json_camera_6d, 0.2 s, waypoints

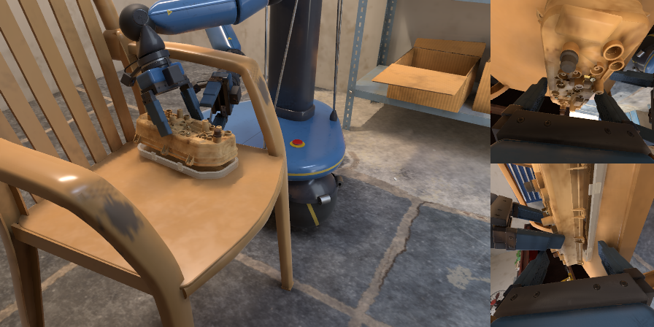R -80 -100 962, -22 73 -65, 8 67 74, 94. L -137 -87 899, 38 91 16, 57 -37 73, 90. Camera 905, 0 -86 -52
{"right": {"position": [-0.080, -0.100, 0.962], "rotation": [-0.972, -0.115, 0.207, 0.077, 0.673, 0.735], "gripper": 0.094}, "left": {"position": [-0.137, -0.087, 0.899], "rotation": [-0.726, 0.185, 0.663, 0.574, -0.368, 0.731], "gripper": 0.090}}

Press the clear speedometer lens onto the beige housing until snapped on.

{"right": {"position": [-0.083, -0.090, 0.951], "rotation": [-0.972, -0.114, 0.207, 0.078, 0.673, 0.735], "gripper": 0.094}, "left": {"position": [-0.138, -0.083, 0.904], "rotation": [-0.729, 0.190, 0.657, 0.573, -0.355, 0.738], "gripper": 0.081}}
